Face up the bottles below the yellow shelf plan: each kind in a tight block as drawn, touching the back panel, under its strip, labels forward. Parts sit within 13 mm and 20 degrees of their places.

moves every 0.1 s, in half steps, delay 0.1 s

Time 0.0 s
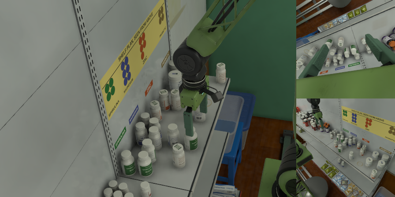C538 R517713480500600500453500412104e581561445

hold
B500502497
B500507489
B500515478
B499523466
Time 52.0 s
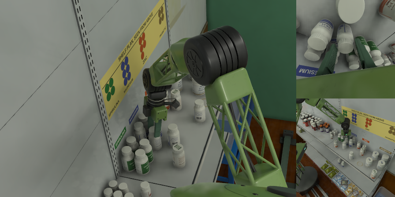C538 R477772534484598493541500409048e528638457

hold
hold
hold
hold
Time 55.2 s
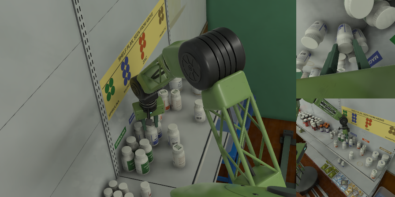C538 R475769537495599516404500474036e525635448

R497516503
R499510503
R501506502
R500504500500500500510
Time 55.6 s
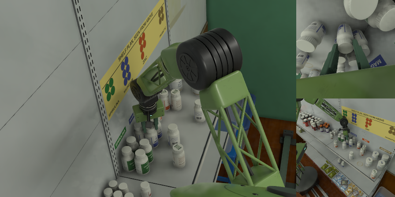C538 R474772538495598517404500474036e524636450

R498502501500500500507
hold
hold
hold
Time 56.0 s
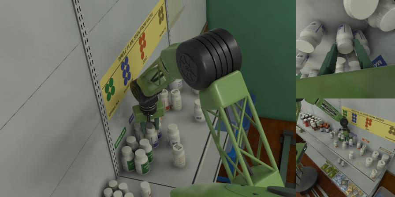C538 R474772538495598517404500474043e524637451

hold
R500484500
R502468499
R508458499499496498500
R519462498497490497500
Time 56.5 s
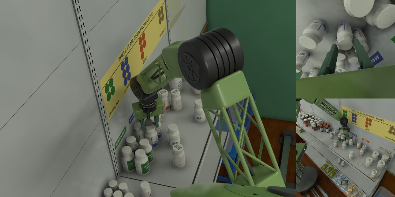C538 R475768538495599517404500473043e525635449

R541476495490478498500
R564492491487466495505
R577502492483458492500
R579502491483456492500
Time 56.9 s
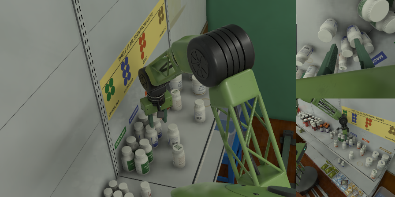C538 R485764537496600509410500455048e530633448

R563508494488466492500
R540514495493478494500
R516512497496490495500
hold
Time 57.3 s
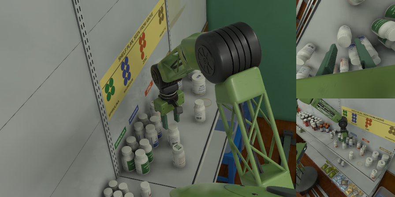C538 R496766535499600500423500437048e535633450

hold
hold
R500510500
R500520500
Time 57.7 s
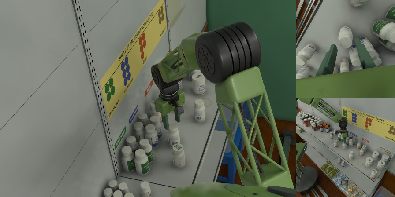C538 R497766535500600500423500437048e535633451

R498526501
R500526500
R500518500
R500510500
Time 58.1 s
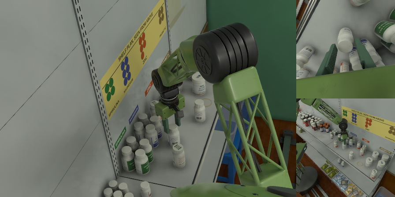C538 R496771535500600500423500437048e534635453

hold
hold
R500500500500500500482
hold
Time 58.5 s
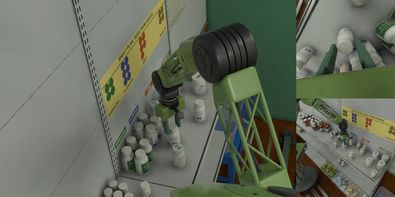C538 R496772535500600500423500437048e534635454

hold
hold
hold
hold
R500484500500506500492
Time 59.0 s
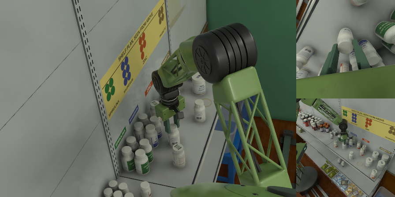C538 R496772535500600500423500437036e534635454

R500470500500516500500
R498468501500530500500
R497478499500544500500
R497490499500554500500
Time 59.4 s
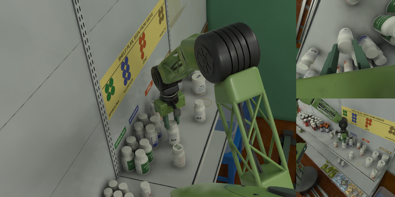C538 R496767536500600500413500450036e535634452

R497496499500560500500
R496500500500562500500
R495500498500562500500
R494498496500560500500
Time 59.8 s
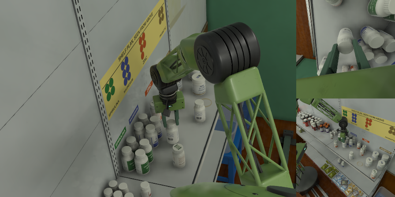C538 R495766535500600500400500492036e535634451

R493500499500560500500
R492500497500562500500
R492500497500562500500
R490500498500562500500
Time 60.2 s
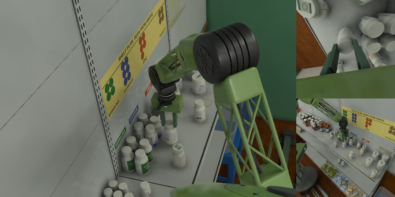C538 R494766535500600500407500537036e534634451

R490500498500562500500
R489500496500562500500
R489498496500562500500
R490498498500562500500
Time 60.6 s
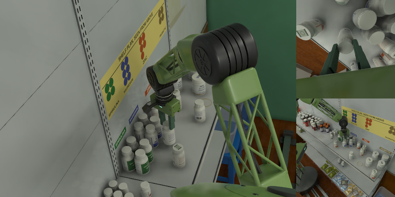C538 R492766534500600500433500575036e533634451

R492500497500562500500
R492500497500562500500
R492500497500562500500
R493498499500562500500
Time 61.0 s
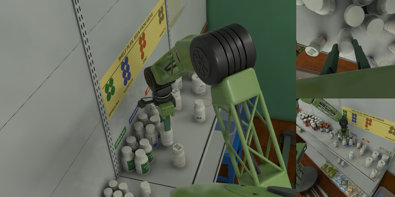C538 R490766533500600500474500596036e532634450

R493498499500562500500
R493500499500562500500
R495500498500562500500
R495500498500562500500
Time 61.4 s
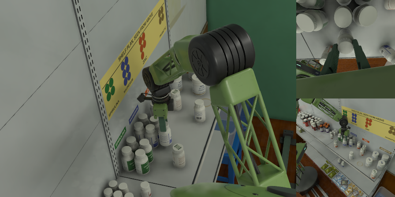C538 R488766533500600500520500598036e531634450

R495500498500560500500
R497500499500556500500
R497498499500550500500
R497500499500536500500
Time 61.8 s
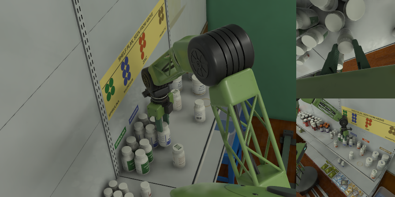C538 R488766533500600500559500581036e531634450

R497504499500522500500
R500504500500510500500
hold
hold
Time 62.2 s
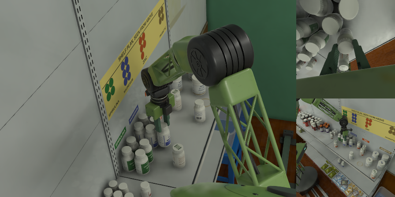C538 R487767533500600500570500571036e530634450

R500506500
R500516500
R499522503
R497520503
R497514503
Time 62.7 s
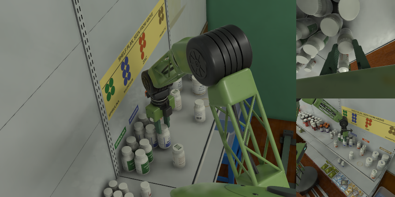C538 R487769533500600500570500571036e530635452

R496510502
R498506501
R500504500500502500510
R500502500500502500509
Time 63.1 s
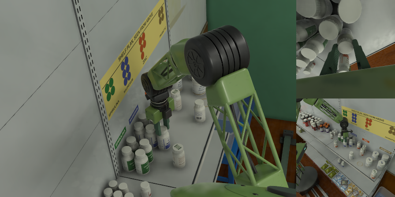C538 R487772533500600500570500571036e529636453

hold
hold
hold
hold
R500486500
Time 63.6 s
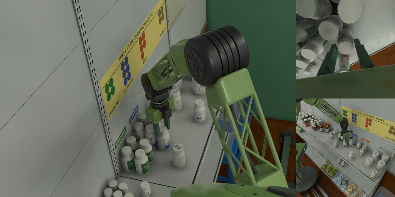C538 R487772533500600500571500571045e529636453

R500470500500498500503
R503466501
R507474506500498500500
R519486518500492500500
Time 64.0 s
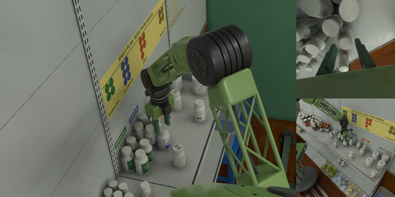C538 R487767534500600500570500572048e530635451

R534496531500484500500
R553502551500474500500
R568500564500468500500
R579498574500466500500
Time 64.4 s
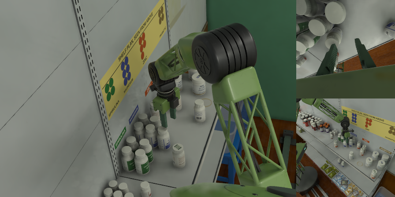C538 R498766544499600500556500583048e535636456

R583502577502464499500
R586502580502462499500
R584500576500464500500
R575500570500468500500
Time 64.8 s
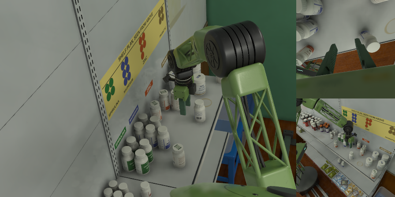C538 R513765558499600500535500594048e541639464

R561500558502470499500
R542498540502478499500
R526502524499488498500
R511502510499494498500
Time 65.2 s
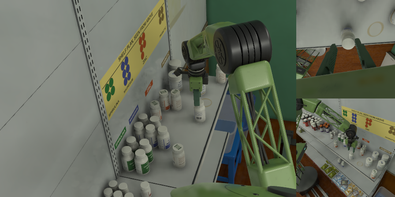C538 R525766569499600500517500599048e548643472

hold
hold
hold
R503504501
R504508500
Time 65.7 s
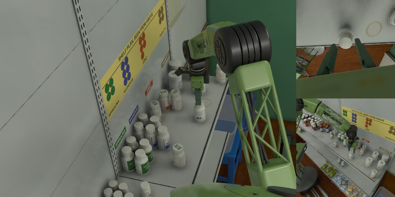C538 R526766570500600500515500599048e548644473

R503512501
R500514500
R500520500
R502524499
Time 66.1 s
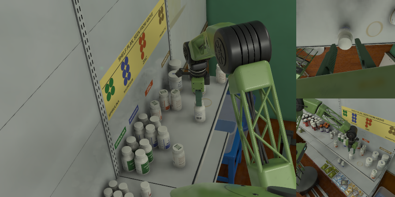C538 R526768570500600500515500599048e548645474

R500520500
R500510500
R500504500
R500502500500500500482
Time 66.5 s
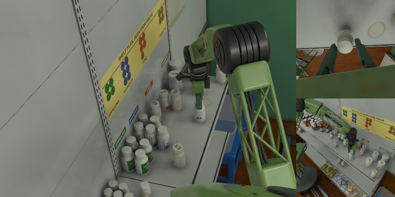C538 R526772570500600500515500599048e548646475

hold
hold
hold
hold
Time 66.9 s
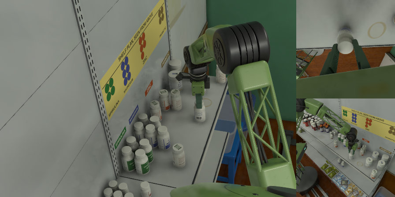C538 R526772570500600500515500599036e548646475

R500498500
R500498500500500500493
hold
hold
R500500500500500500504
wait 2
R500484500500492500500
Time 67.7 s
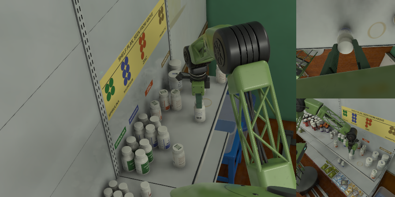C538 R526772570500600500515500599036e548646475

R497470499500484500500
R496468495501470502500
R494478496500456500500
R491488495500444500500
